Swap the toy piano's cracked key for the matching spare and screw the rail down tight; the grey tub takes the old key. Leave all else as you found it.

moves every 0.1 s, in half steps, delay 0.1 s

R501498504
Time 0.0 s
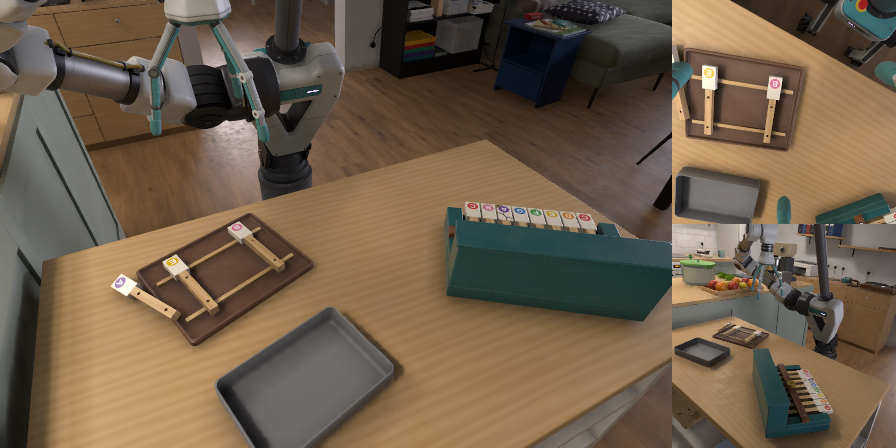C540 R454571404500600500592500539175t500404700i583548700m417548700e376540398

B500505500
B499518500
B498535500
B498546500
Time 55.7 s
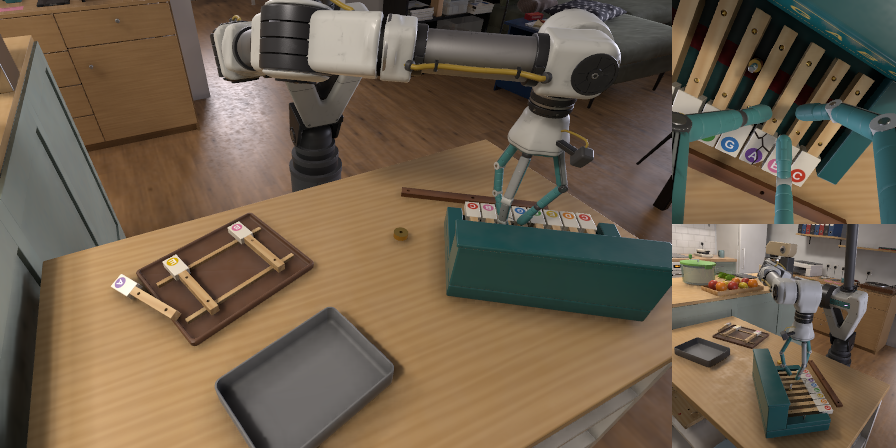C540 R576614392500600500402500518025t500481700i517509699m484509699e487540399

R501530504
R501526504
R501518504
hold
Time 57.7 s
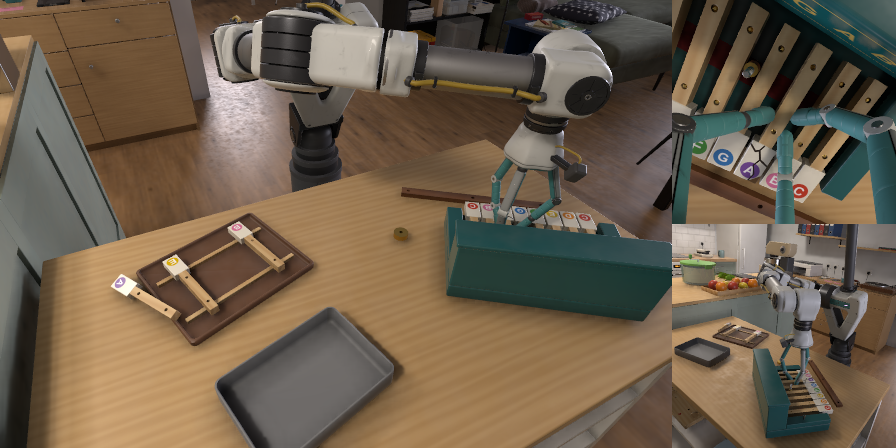C540 R576619392500600500402500518015t500484699i511508699m489507698e487543398

R499418538498506499500
R484404559500512500500
R464394569500516500500
R434396551500520500500
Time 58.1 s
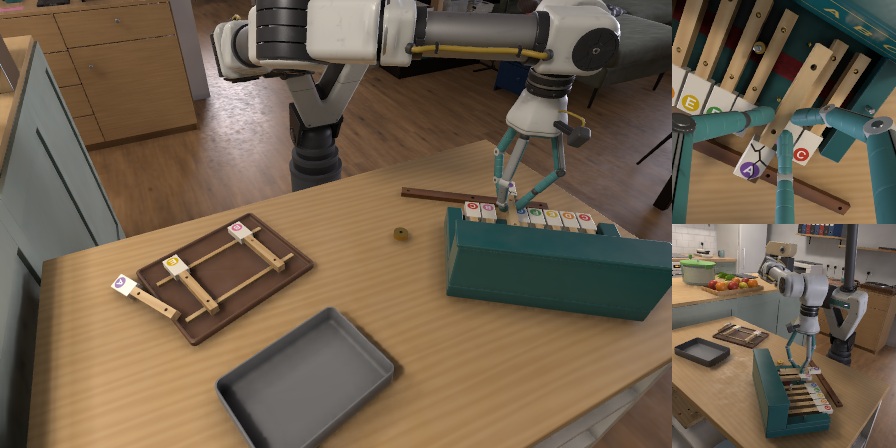C540 R575606397500600500402500522015t500484699i511508699m489507698e486537400

R406406520500520500500
R384424476501522502500e393462484
R373440440501522502500e382474481
R371456411501522502500e382488481
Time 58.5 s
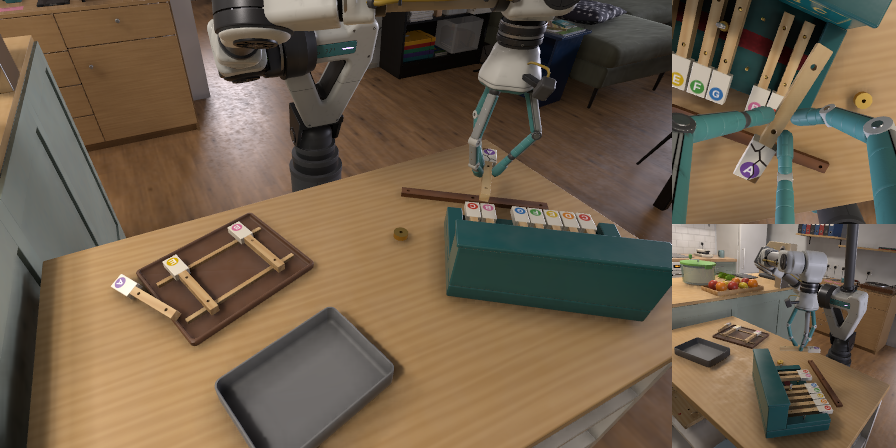C540 R560592399501600499406501533015t500484699i511508699m489507698e473528399

R373468396502522501500
R376480387501522502500
R380488379501522502500
R384494376501522502500
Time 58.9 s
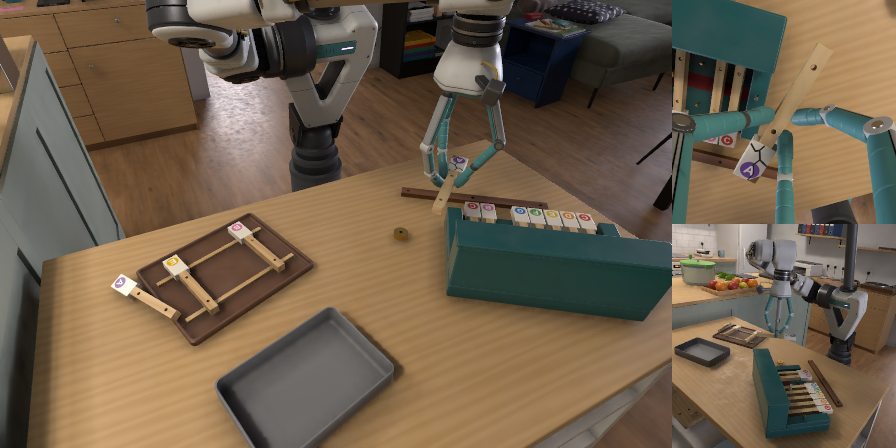C540 R540587383501600500410501544015t500484699i511507699m489507698e454527396

R385500374500522500500
R387506373498522501500e431522491
R388512371498522501500e441520492
R391516372499522502500
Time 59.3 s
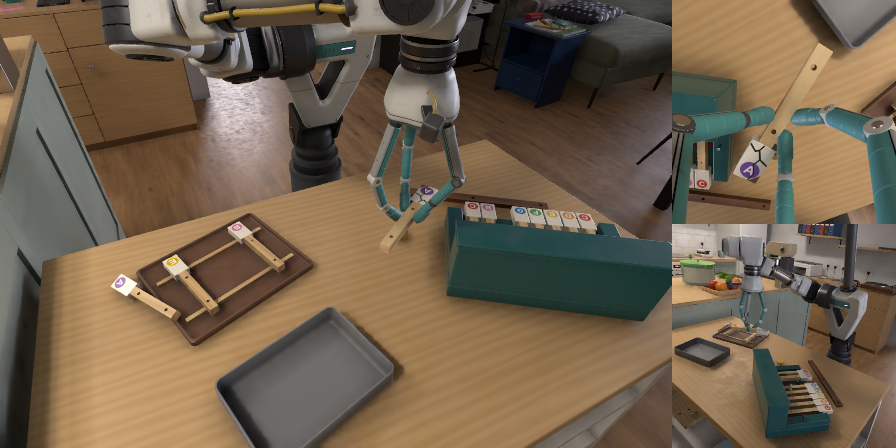C540 R522588362501600500416500555015t500484699i511507699m489507698e441530394

R392522369499522502500
R392530369498522501500
R394540375498520501500
R396554381498522501500
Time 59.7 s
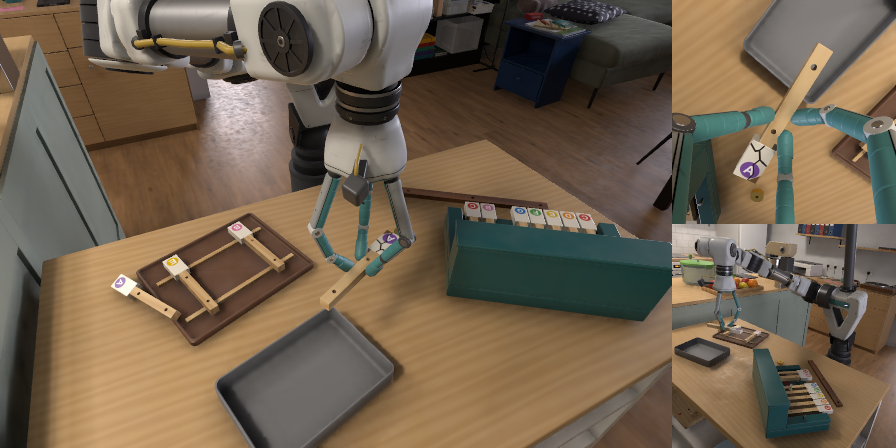C540 R505592341500600500423500564015t500484699i511507699m489507698e434534394

R405568391498520501500
R422582413498520501500
R440586439498516501500
R464576465498512501500
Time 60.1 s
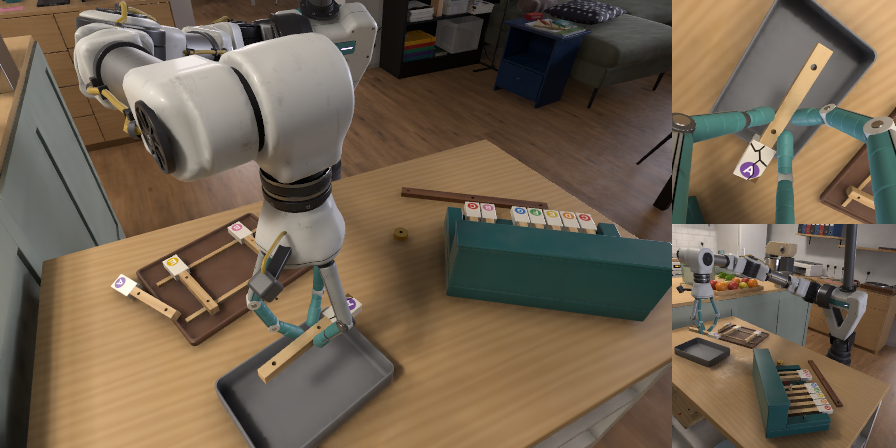C540 R490603324501600501431500572015t500484699i511507699m489507698e431541391

R480560483
R493536496
R499518502
hold
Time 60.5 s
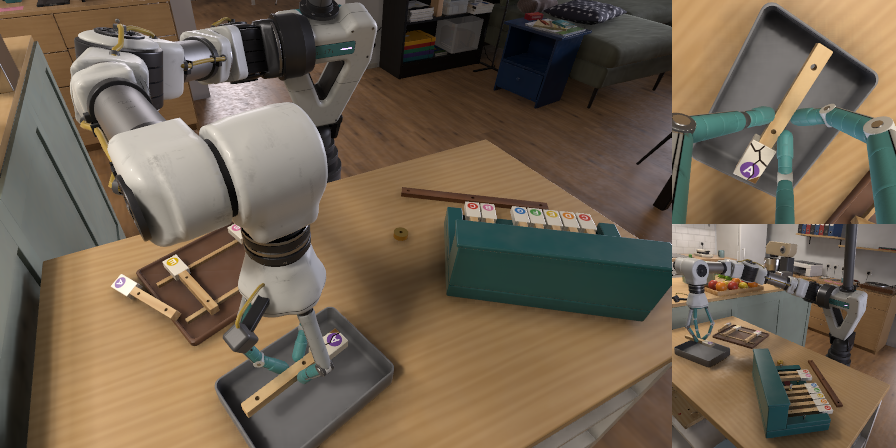C540 R486612320500600500434500575015t500484699i511507699m489507698e429547390

hold
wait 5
R503496503
hold
hold
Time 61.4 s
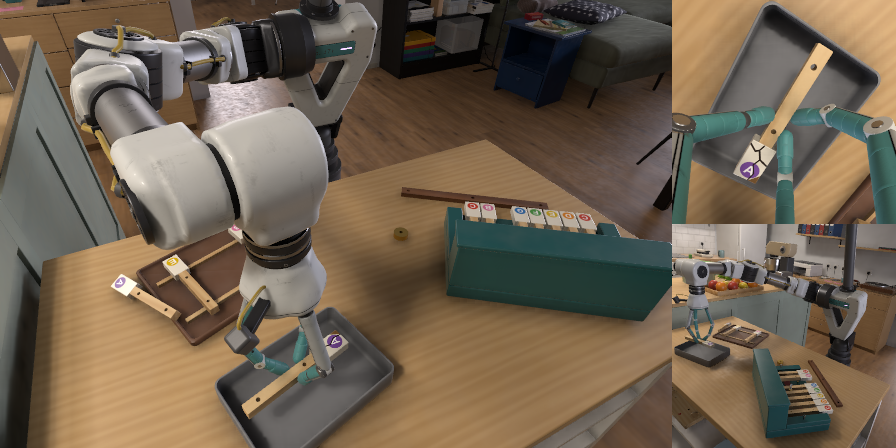C540 R487613320500600500434500575015t500484699i511507699m489507698e429547390

R508504514
R515514523
R515530523e499512496
R513542517e499518496
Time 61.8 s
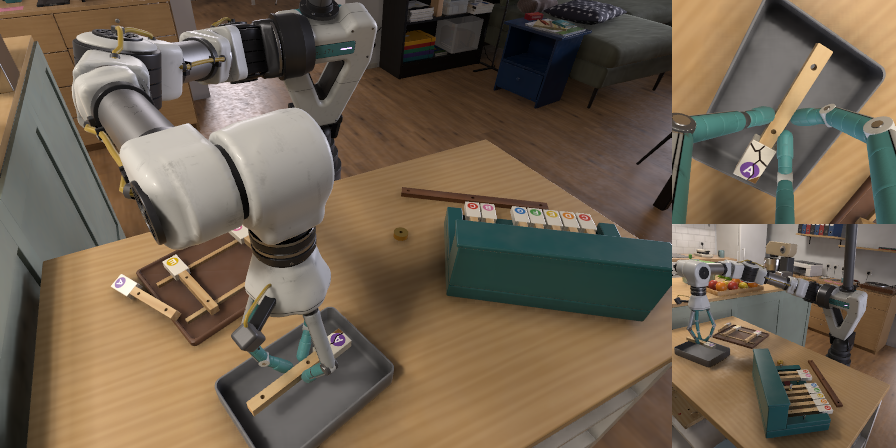C540 R488614322500600500434500575015t500484699i511507699m489507698e429547390

R507548510e499520496
R504548507
R502540506
R501532504t500504499m502498499
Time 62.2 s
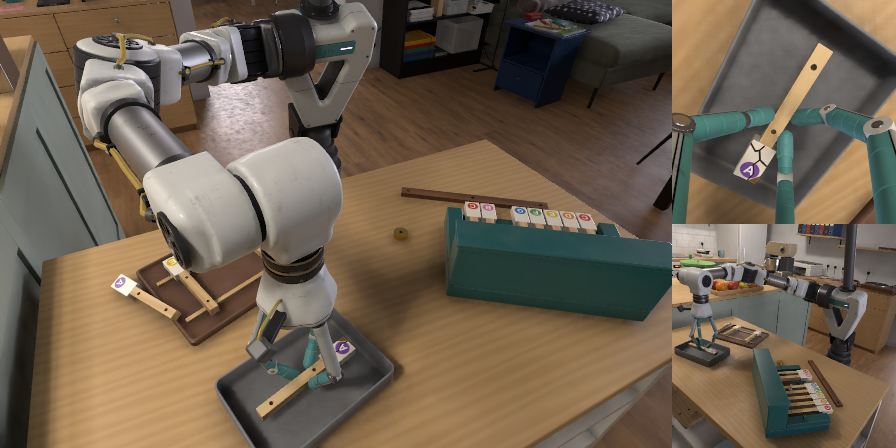C540 R489622323500600500434500575015t500484699i511507699m489507698e428549390

R501522504t500502499i501499499m500499499
Rt500498500i505501501m495501501
Rt500495500i507503501m492503501
Rt500495500i507503501m492503501
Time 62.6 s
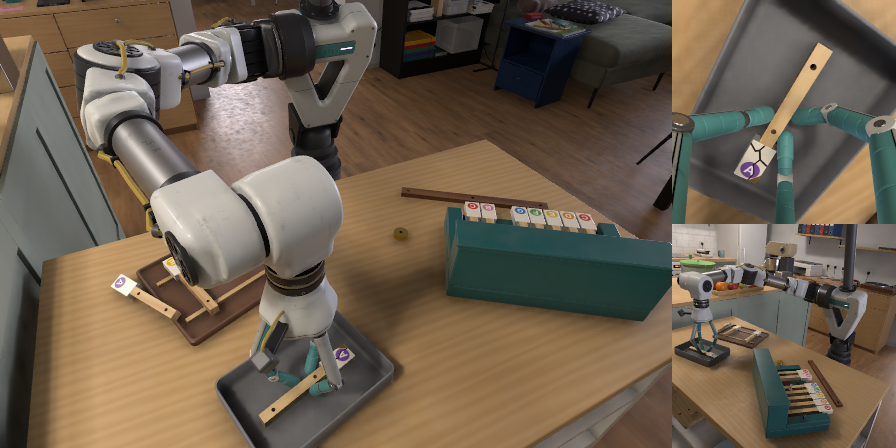C540 R489626324500600500434500575020t500482699i513508699m487508699e427551390

hold
Rt500499500m499501500
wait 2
R501482502
R501468502t500497500i502501500m498501500
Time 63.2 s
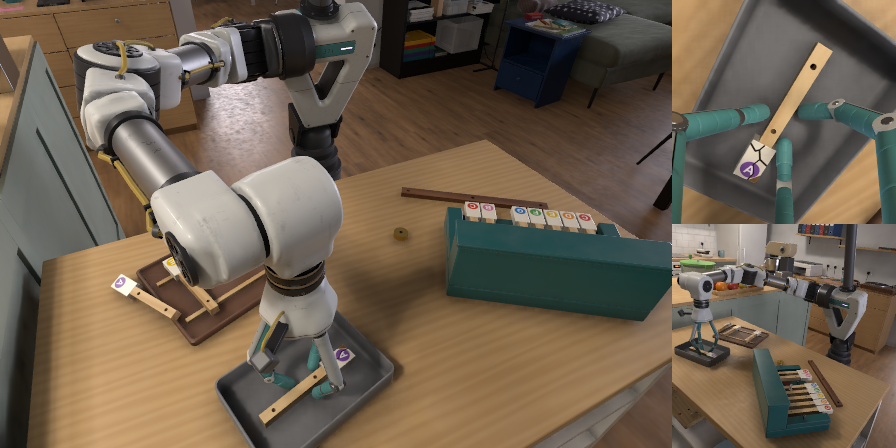C540 R489626324500600500434500575031t500478699i519511700m481511699e427551390

R501446502
R497432505500494500500t500498500i502501500
R481414512503472497500
R458402521506448492500
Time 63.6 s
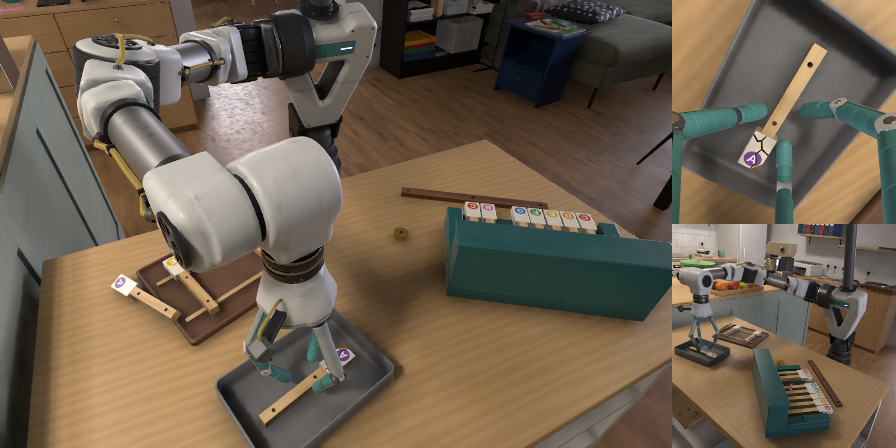C540 R489620323501600500434501575035t500475699i520512700m479512699e428549390

R423406536507426488500
R395418548507412483500
R373440559505404482500
R363460564504400480500
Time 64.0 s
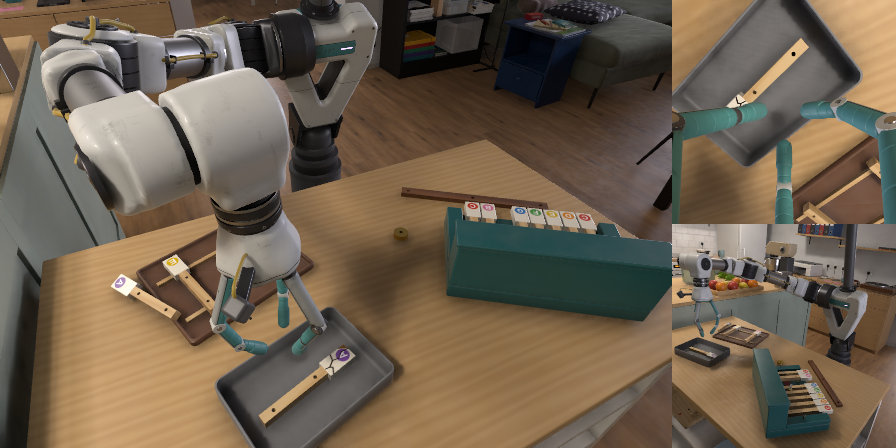C540 R480606328505600504413503549036t500475699i521512700m479512699e418545394

R357480568502400479500e375526556
R355494568501400477500
R355510568501400475500
R357522568498400473500
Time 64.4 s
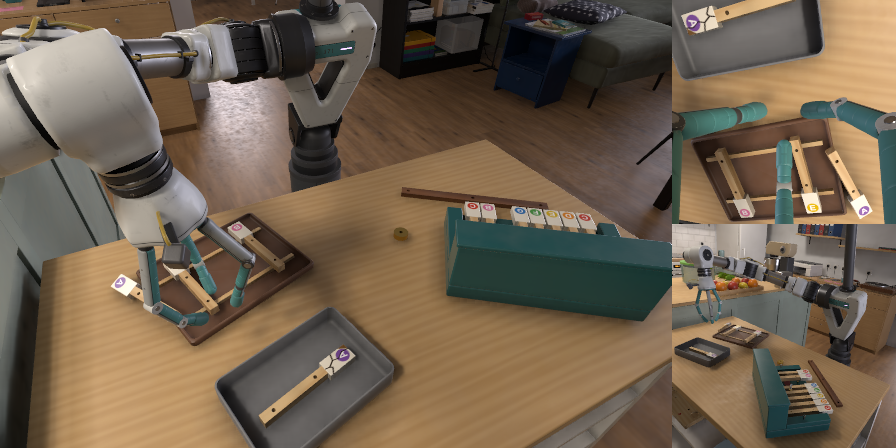C540 R458601338513599510401514497036t500475699i521512700m479512699e397549402

R361536566496400472500
R366548563493404471500
R381554556494412473500
R400556549493424475500
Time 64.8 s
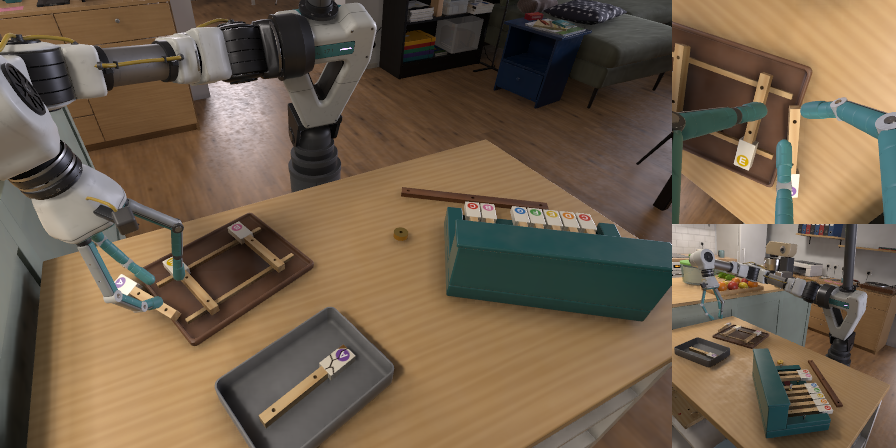C540 R436606349521596517420527446036t500475699i521512700m479512699e381557414

R425546537494442481500
R446534529496460487500
R470520517498476492500
hold
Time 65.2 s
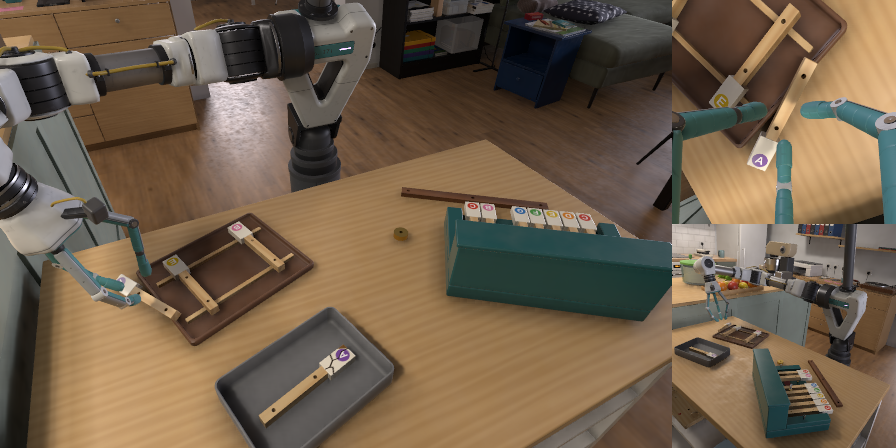C540 R422614355525594522447532422036t500475699i521512700m479512699e373563422

R495502506
hold
hold
hold
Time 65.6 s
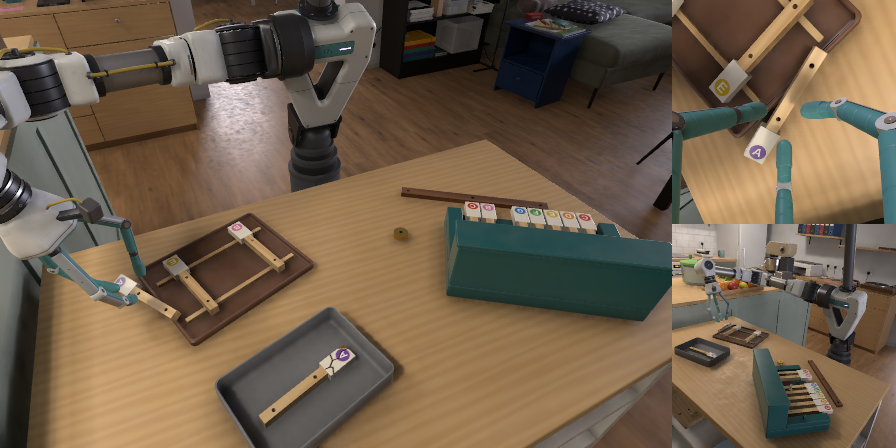C540 R420616356526594523452533419036t500475699i521512700m479512699e372564423

R502512501
R505526503502502501500
R508536506
R511538507
R511534509
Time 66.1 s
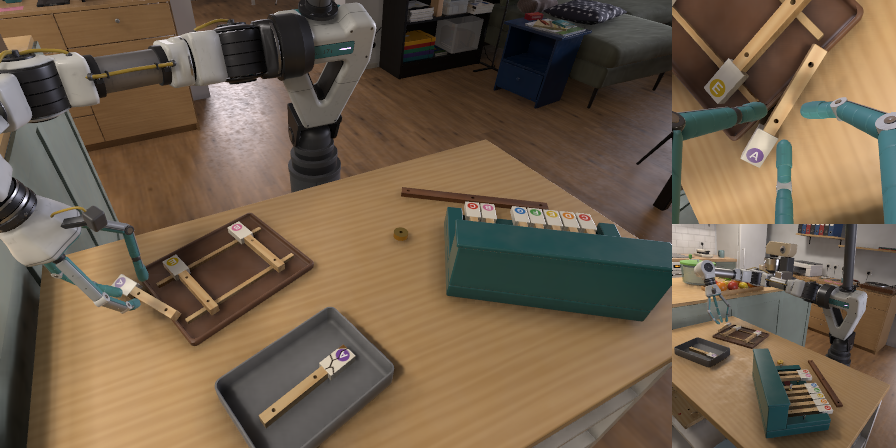C540 R421620356525594524451533419036t500475699i521512700m479512699e372565423

R509528510
R507518508
hold
hold
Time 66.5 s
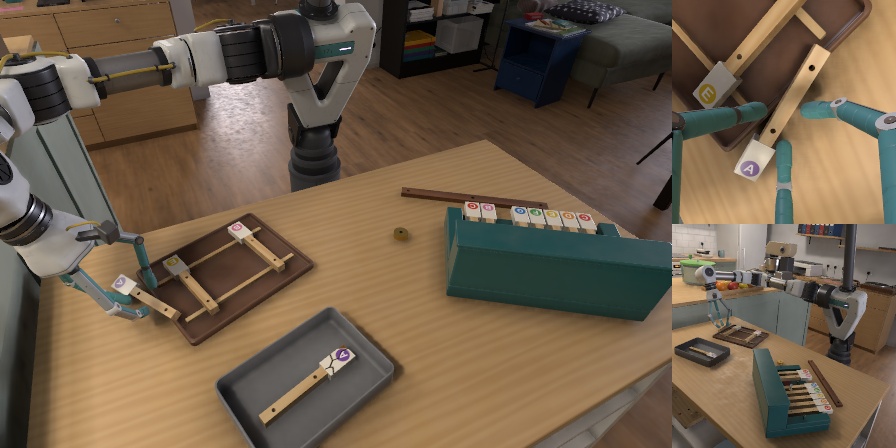C540 R422625357525594524451534420036t500475699i521512700m479512699e371566423

Rt500502500i497498500m502499500
Rt500508500i493496500m507496500
Rt500512500i490494500m510494500
Rt500504499i495497498m505497498
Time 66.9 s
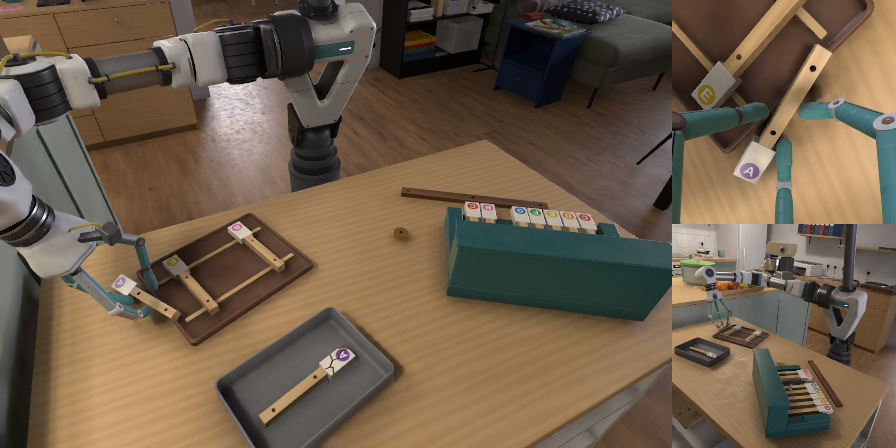C540 R422625357525594524451534420029t500479699i518510700m482511699e371566424

Rt500499500i499499500m501499500
Rt500502500i499499500m500499500
Rt500506499i494496499m505497499
Ri494496498
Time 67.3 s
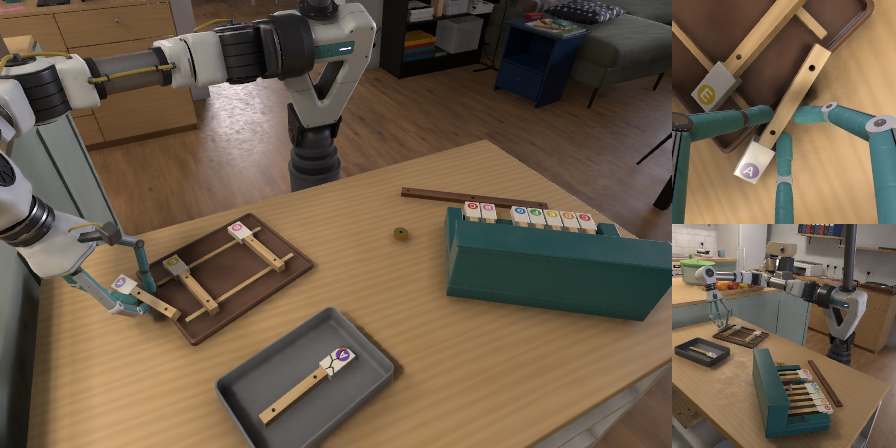C540 R422625357525594524451534420020t500483699i513508699m487508699e371566424

hold
Ri498497499m502496500
Rm501496500
Rt500505499
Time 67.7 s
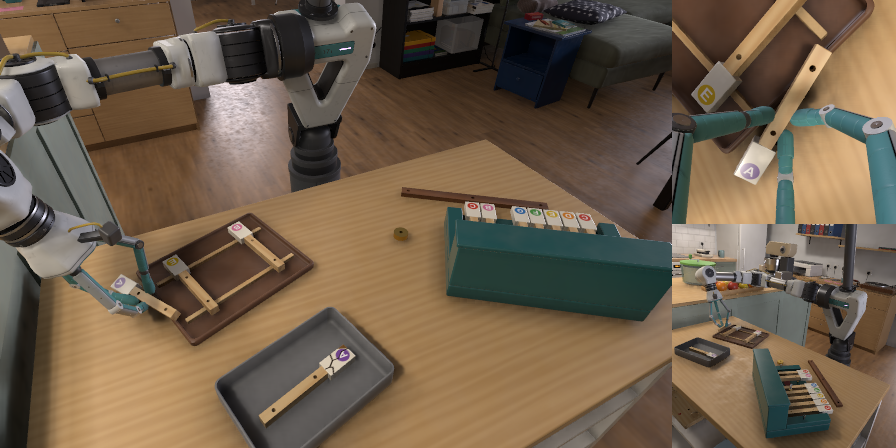C540 R422625357525594524451534420014t500484699i510507699m490508698e371566424

Ri499496499
Ri497497499m502497499
hold
R501494502
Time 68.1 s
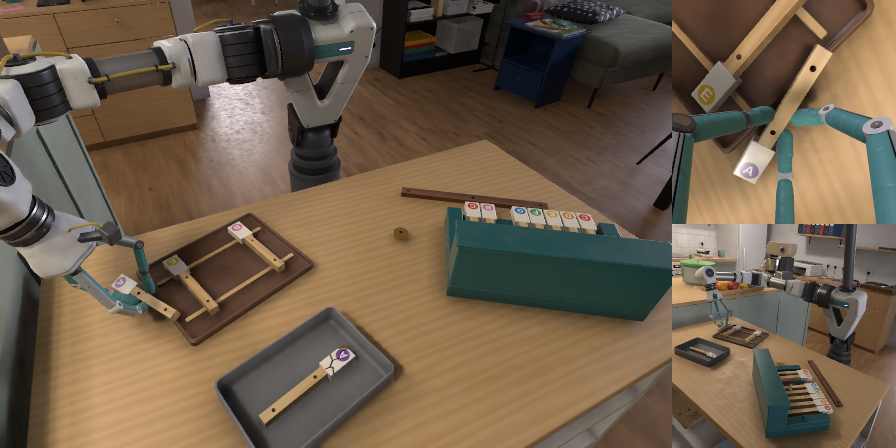C540 R422625357525594524451534420014t500484700i510507699m490507699e371566424

R501480502e503490497
R505460503
R524442510
R549432519
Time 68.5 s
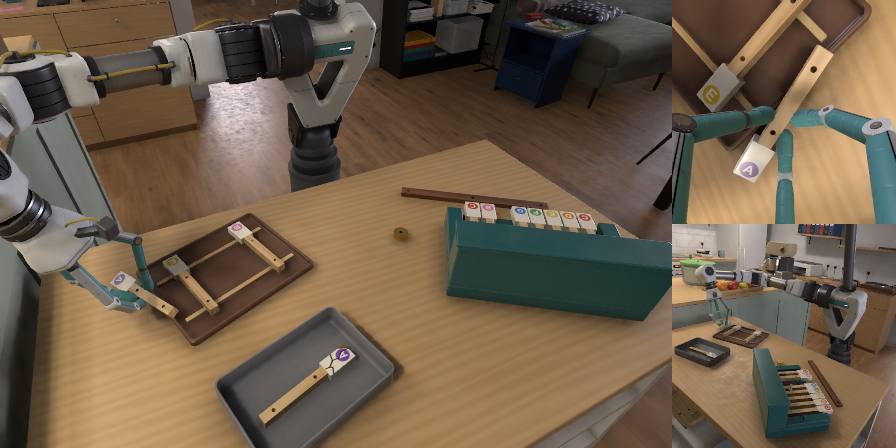C540 R422622357525594524451534420014t500484700i509508699m490507699e371565423

R589436532
R622442545500502500500i499496499
R646454557501506502500
R657464564501512504500e531478466
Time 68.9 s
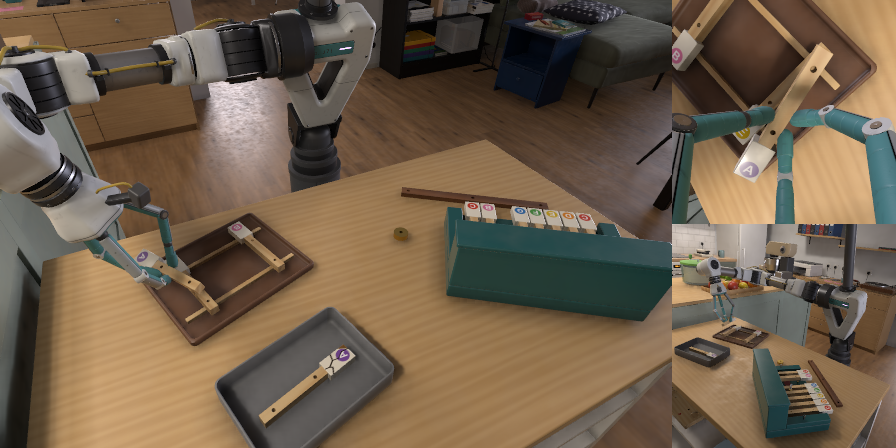C540 R436613362525594523450533420014t500484700i509507699m490507699e373563421

R662472568500518508500e539472461
R663478572502526512500e546468457
R663480572502532514500e558464449
R665484572502538514500
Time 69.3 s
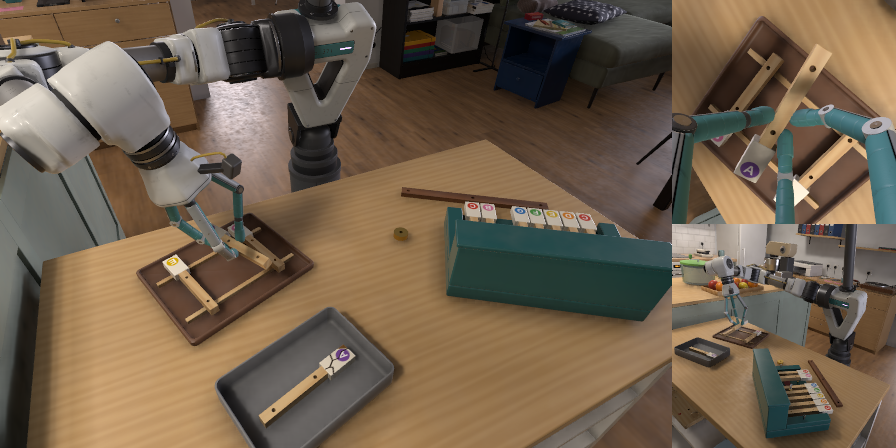C540 R461609372522595521441530425014t500484700i509507699m490507699e379559416

R665484570502540514500
R667486569500542515500e594452438
R666488567500542515500
R668488565498542515500
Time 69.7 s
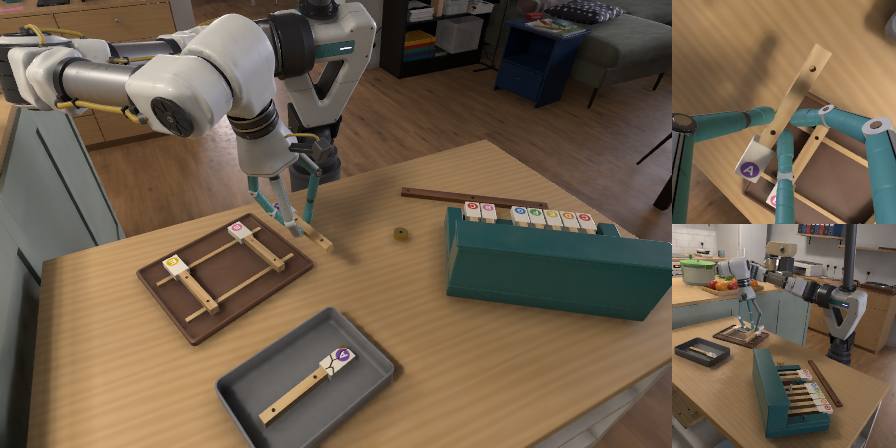C540 R487607382518597517424525440014t500484700i509507699m490507699e392552406

R668490565498542513500
R669488562498544513500e647442454
R670490558497544511500e656442464
R672492553497544511500i498497499e668442475
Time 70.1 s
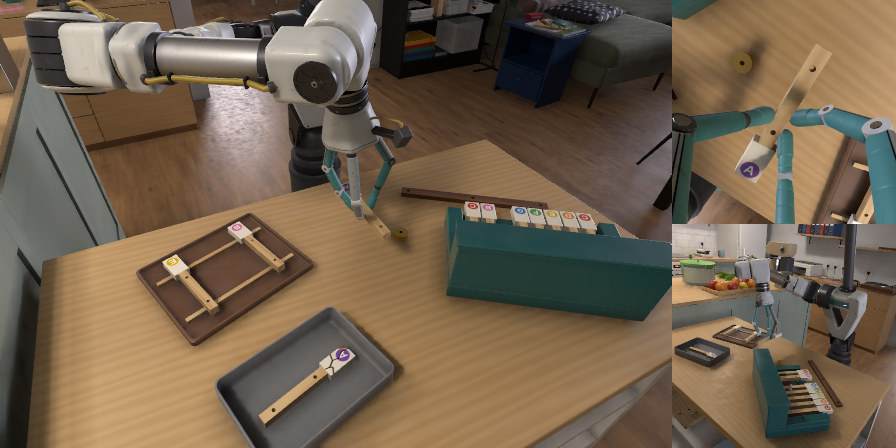C540 R514605391513598513410517459014t500484700i509507699m490507699e413542396

R673494547495544512500
R673496540495544512500
R675498533495544510500
R676500523495544510500
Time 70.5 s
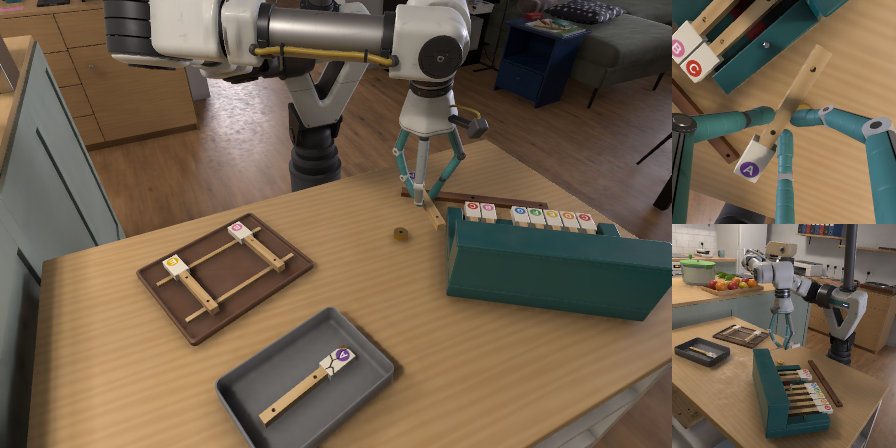C540 R540605397509599508402510482014t500484700i509507699m490507699e442533393

R673506505493542511500e683492533
R662512489492542509500e677504539
R631526471492538507500e646518536
R594540459493532504500
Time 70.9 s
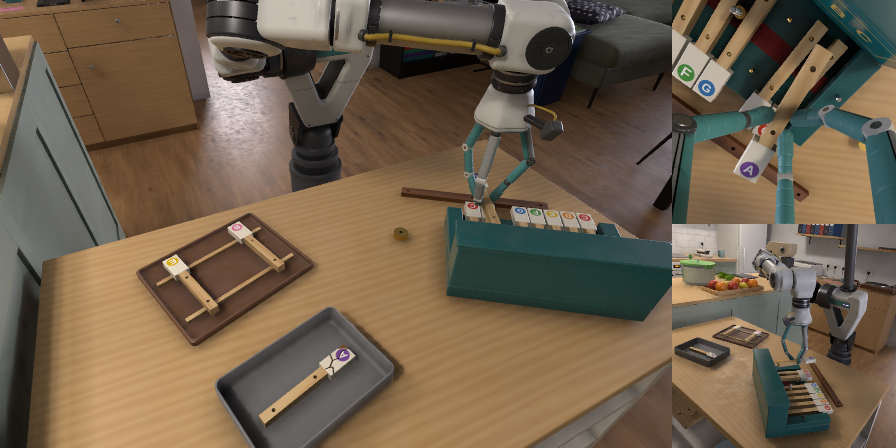C540 R567606397504600504400503505014t500484700i509507699m490507699e472530398

R554546463495522504500
R524544476496514501500
R508530491
hold
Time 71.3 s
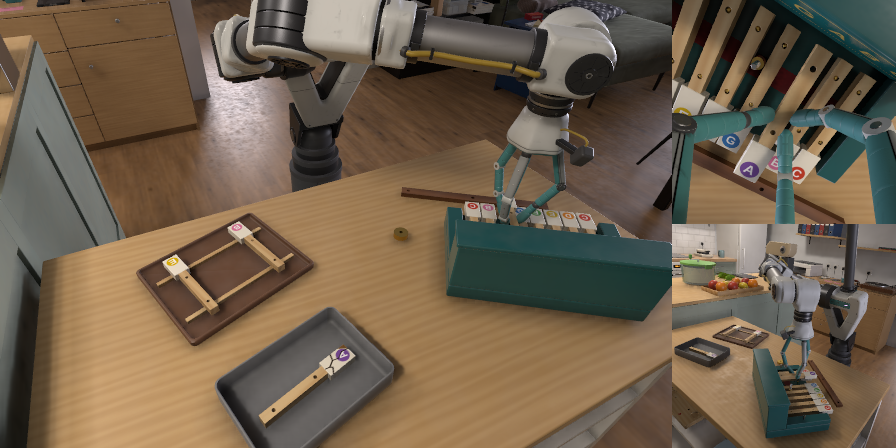C540 R576613392501600502401501517014t500484700i509507699m490507699e485535401

hold
R501500502
hold
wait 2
R501498502
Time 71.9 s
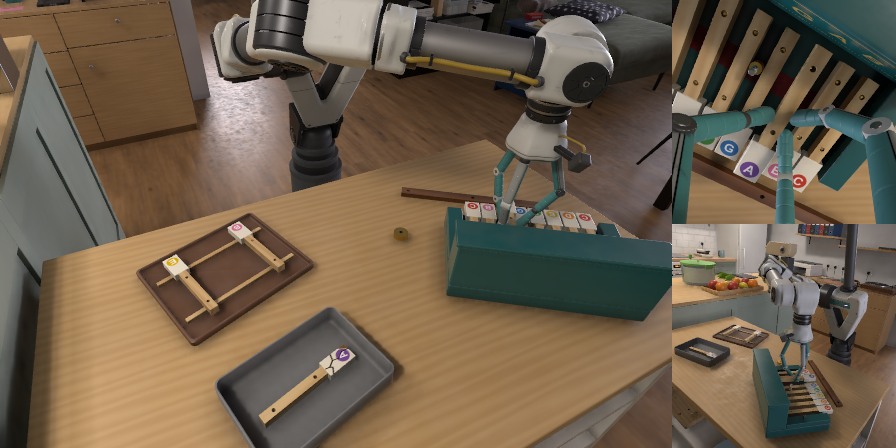C540 R576615391502600501402502518014t500484700i509507699m490507699e486536400

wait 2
R499502502
R499506502
R499512502
R501516502
R501520502
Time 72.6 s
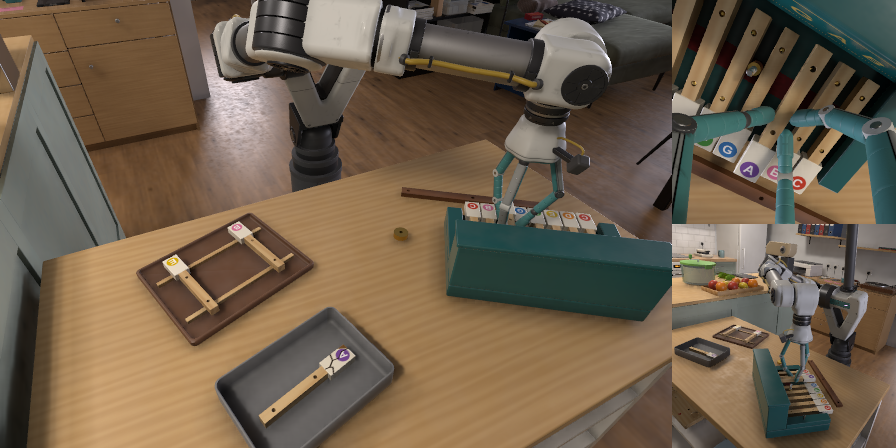C540 R576616391502600501402502518014t500484700i509507699m490507699e485536400

R501522504
hold
R501508502
hold
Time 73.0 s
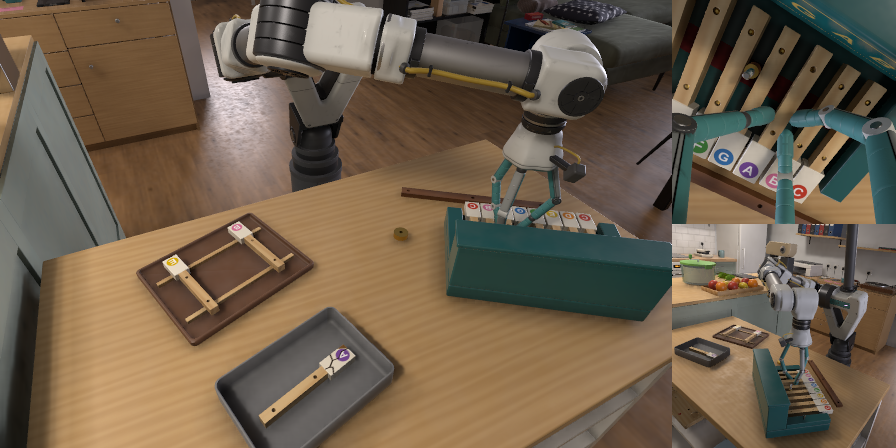C540 R576619391502600501402502518014t500484700i509507699m490507699e486538399

hold
Rt500504499i499498499m501498499
Rt500501500i500499500m501499500
Rt500499500i501500500m499500500
Rt500499500i501501500m499501500
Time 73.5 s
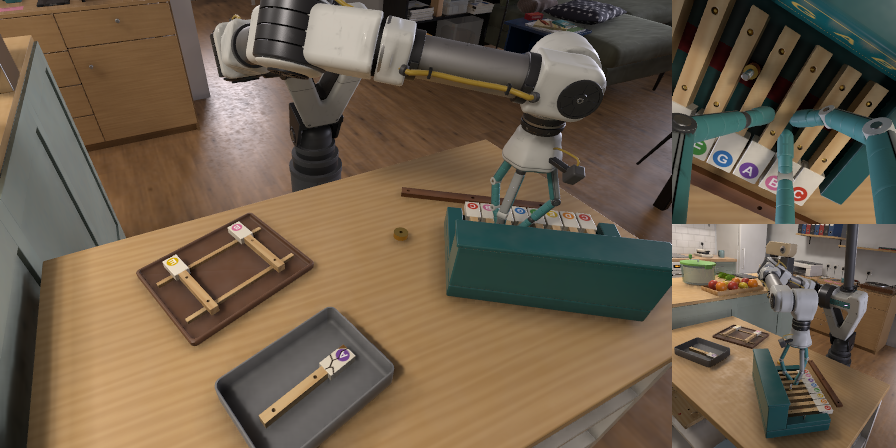C540 R576620391502600501402502518014t500484700i509508699m490508699e486538399

Rt500498500i502501500m498501500
Rt500497500i503501500m497501500
hold
Rt500496500
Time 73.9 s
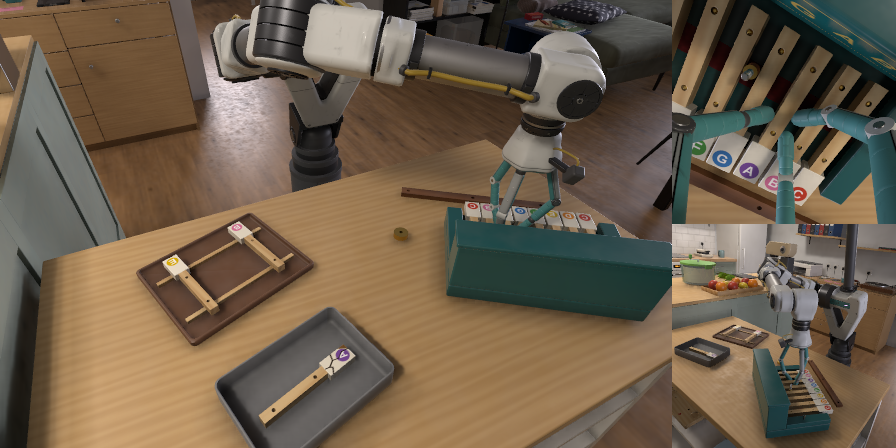C540 R576620391502600501402502518018t500483700i511509699m488509699e486538399

hold
hold
Rt500495501
hold
hold
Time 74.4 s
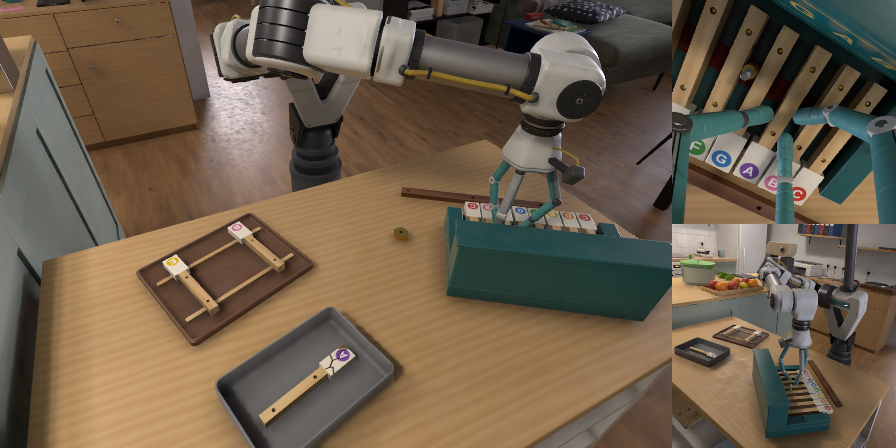C540 R576620391502600501402502518020t500482699i512509699m486509699e486538399

R503482503t500495501
R503464503500496500500t500491501i503502500m497502500
R502440508498478501500t500485501i509505500m491505500
R499424517498454501500t500484500i512505500m489505500
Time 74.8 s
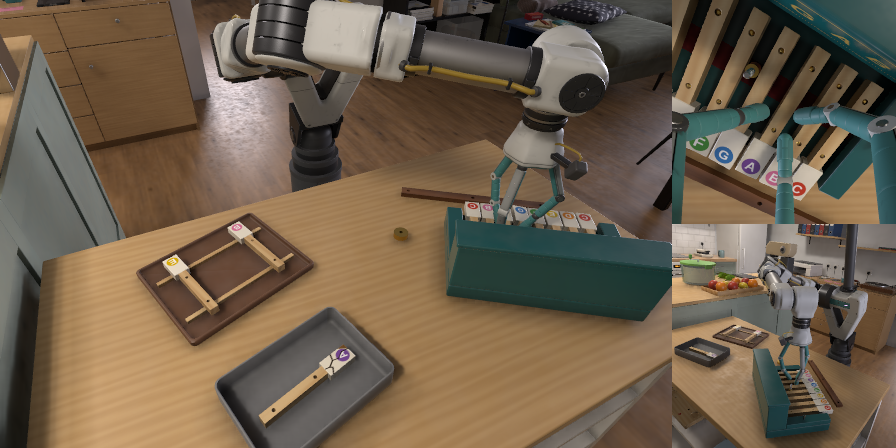C540 R576617391502600501401502516027t500475700i514510699m485510699e486537400

R496418537498430501500t500495500i509504501
R494420558498414501500t500503500
R491444582498406501500e493472511
R489470597498402501500t500503500i501500500
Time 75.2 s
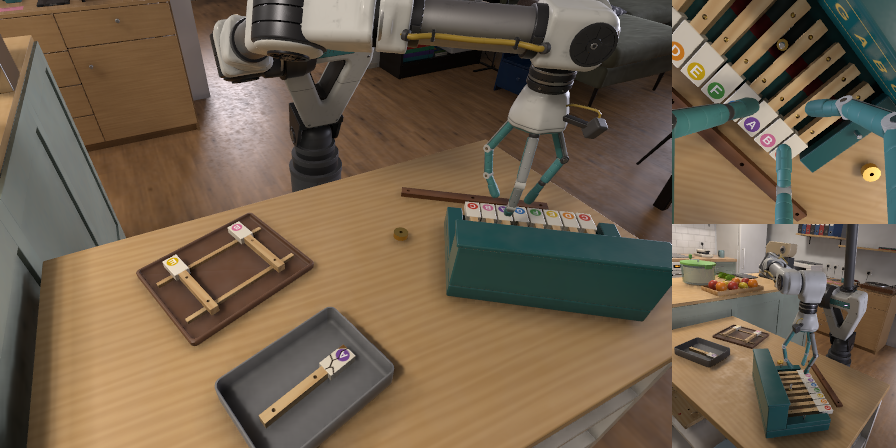C540 R575605397502600501402502479046t500469700i525515700m475514699e485533401

R489502603498400501500
R489530602499398502500
R490554593501400502500
R489566583501404502500
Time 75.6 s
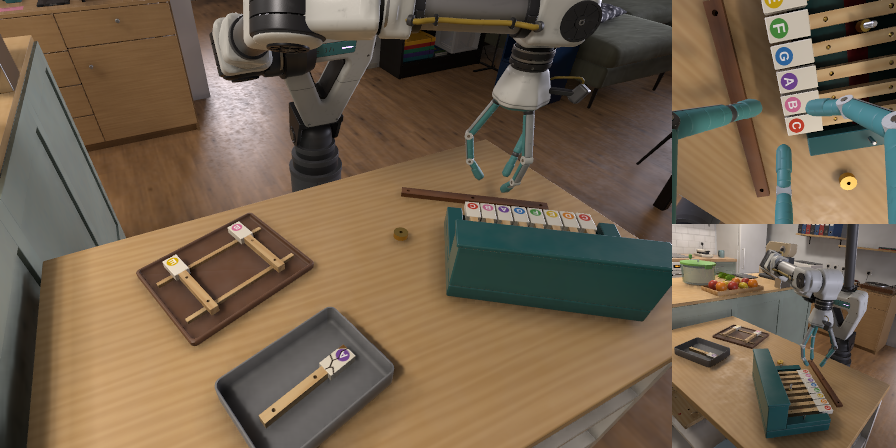C540 R573605412501600500427500431046t500470700i525515700m475514699e484530402

R491568569501412502500
R493564554501424502500
R497554540500442500500
R498540530500458500500e508526493
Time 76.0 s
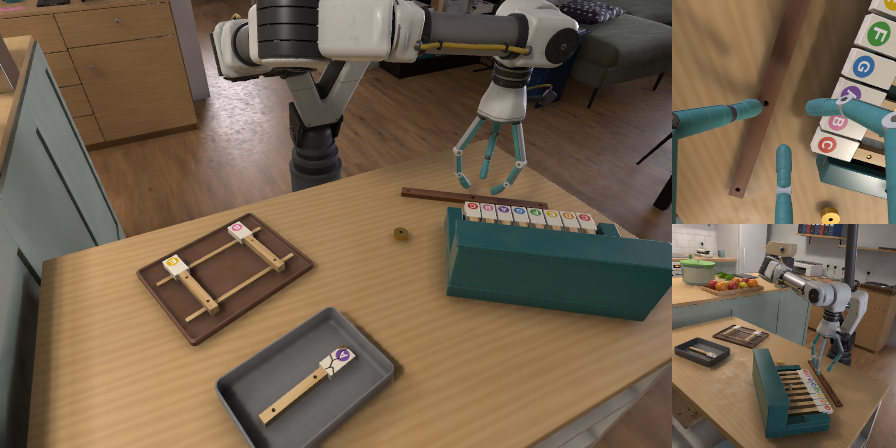C540 R572616423500600500466500406046t500470700i525515700m475514699e486537400

R497526520e505514496
R499512511500488500500
hold
hold
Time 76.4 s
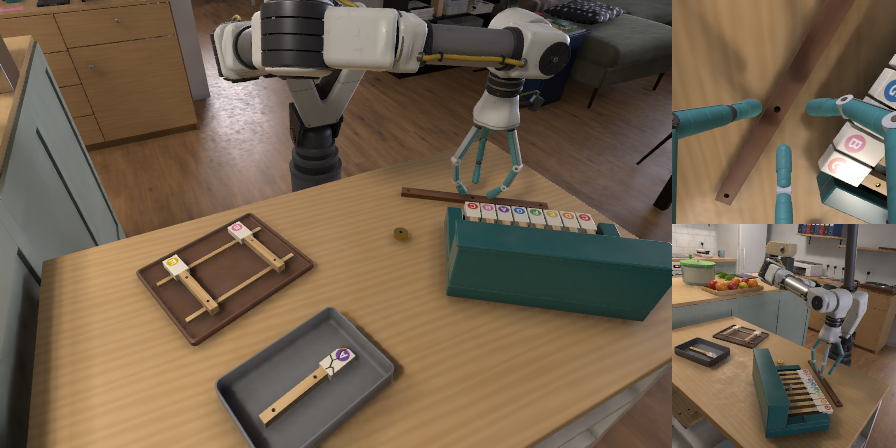C540 R572620425500600500480500402046t500470700i525515700m475514699e487539399

hold
R501512502
R501524502
R501532502
R501534502
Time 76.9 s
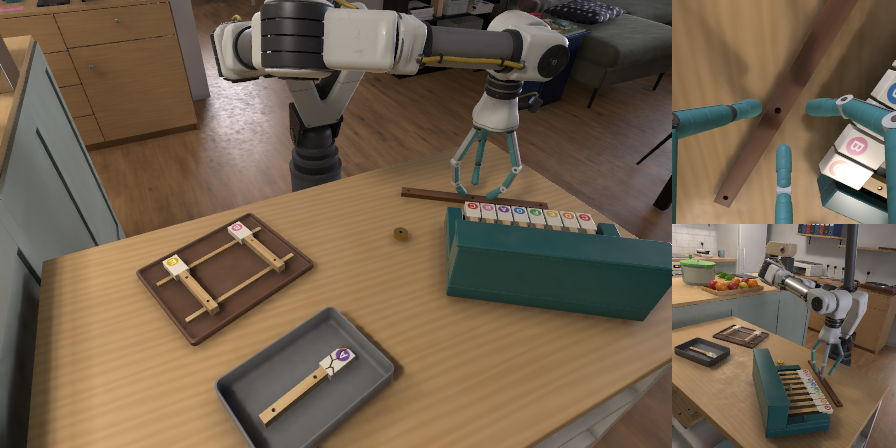C540 R572622426500600500480500402046t500470700i525515700m475514699e487540399

R501530504
R501526504
R501518504
R501508502
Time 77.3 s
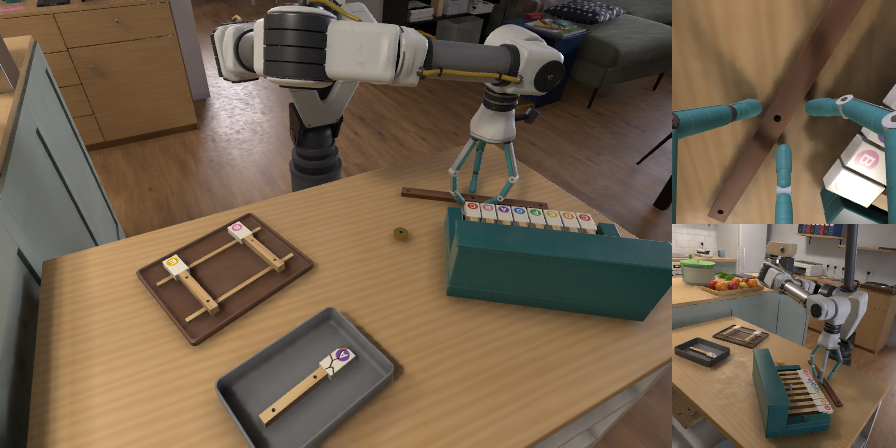C540 R572627426500600500480500402046t500470700i525515700m475514699e488543399

hold
Rt500504499i498499500m502499500
Rt500509499i493496500m507496500
Rt500512500i490494500m510495500
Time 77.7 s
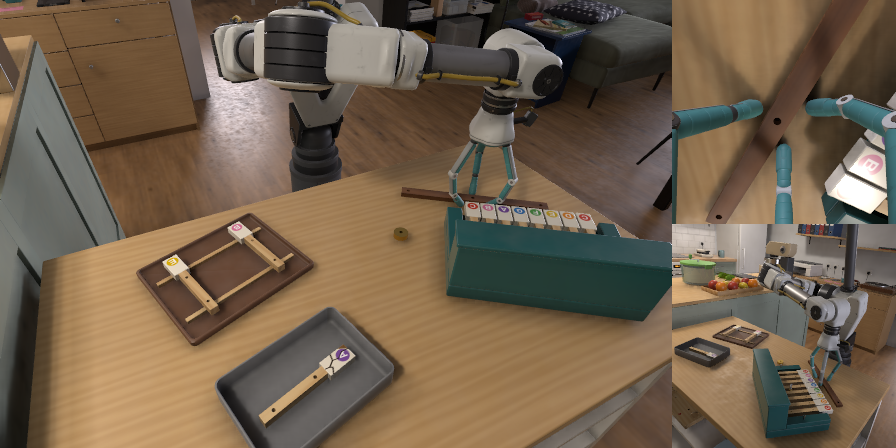C540 R572628426500600500480500402043t500473699i525515699m476514699e488543398

Rt500500501i495497500m504498500
Rt500502499i496498499m504498499
Rt500505497i494496497m505495497
Rt500506498m506496498
